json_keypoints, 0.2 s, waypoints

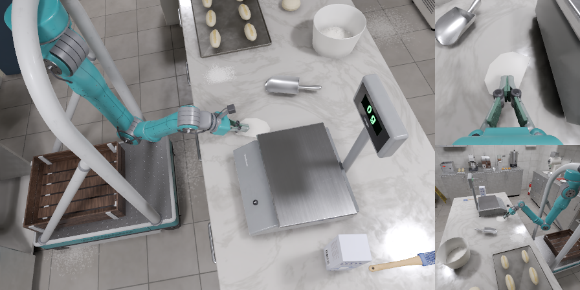R 828 -189 922, 80 3 -60, 4 -100 0, 0. Camera 737 -788 1930, -2 48 -88, 98 -15 -10
{"arm": {"points": [732.3, -192.4, 993.5, 828.0, -178.9, 921.6, 828.7, -198.9, 921.6]}}

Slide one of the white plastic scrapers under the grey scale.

{"arm": {"points": [701.2, -194.4, 988.4, 792.1, -180.9, 910.5, 792.8, -200.9, 910.5]}}
